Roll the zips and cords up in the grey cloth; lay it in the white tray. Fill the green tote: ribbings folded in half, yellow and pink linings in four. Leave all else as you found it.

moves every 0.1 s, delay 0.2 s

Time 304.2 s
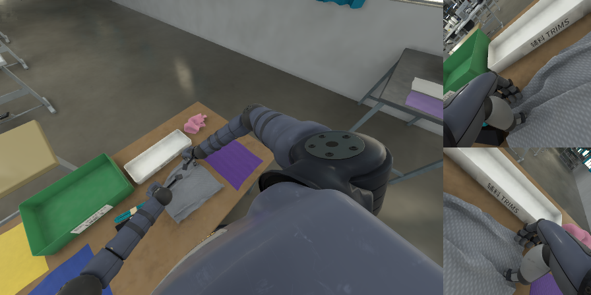C556 R454696359499600501420498560055t515510624i521580625m504580625r487580622l473582610e530591344 L423696312498600502581503441023t515471624i521433625m504433625r487433621l472431609e417619225 E460556

Rt502523497i500491499m500495499 L500503499
R500504501t502521496i500491499m500495499r500498500l500498500 Lt499506501
Rt501514497i500492499m500493499r500495500l500494500 Li500501500
Rt500503500i500496500m500495500r500493500l500493500 Lt499506501
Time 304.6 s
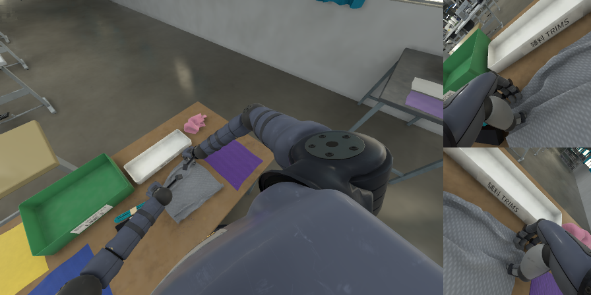C556 R454696358499600501420498560029t516530622i521572625m504577624r487576622l473578610e530591343 L423696312498600502581503441023t515471624i521433625m504433625r487433621l472431609e417619225 E460556

R501503499t499497501i500498500r500493500l500494500 L500504499
R501504499t499494502m500498501r500495500l500495500 Lt500506501
Rt499494502i500500501r500496500 L500503499
Rt499494502i500501501r500498500 Lt500507502
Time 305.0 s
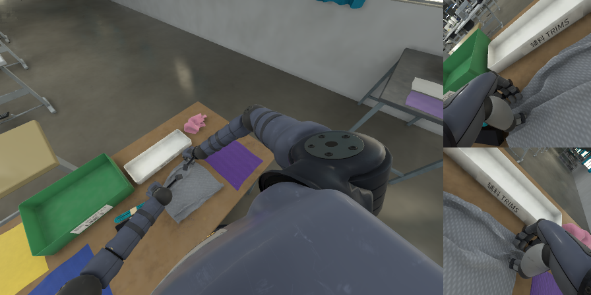C556 R454696359498600502420497560022t516533622i521569624m504572624r487568622l473571610e530592343 L423696312498600502581503441023t515472624i521434625m504434625r487433621l472431609e417619225 E460556

R502505499r500498500l500498500
Ri500501500m500499500r500498500l500498500 L501504499
Rr500499500 L501504499t499506501
Rt500493501i501502500m500500501r500502500l500502500
Rt500490502i501504501m500502501r500507500l500506500
Rt499489502i500504501m500503501r500508500l500508500
